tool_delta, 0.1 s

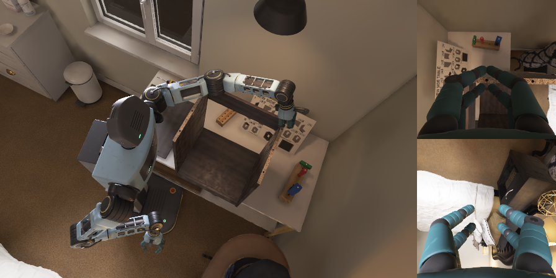R -163 1509 50, -10 87 -49, 98 0 -21, 40, tips 19 -28 131, 19 28 131, -19 28 131, -19 -28 131. L 452 1072 560, 37 91 -17, -43 0 -90, 0, tips 19 7 130, 19 -7 130, -19 -9 131, -19 11 131. Base. Camera 2448, 7 91 40, 100 -8 0

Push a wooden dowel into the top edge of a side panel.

R500500500500500500501t500500500i500500500m500500500r500499500 L500500508500500500501t500499500i500503498m500504498r500496498
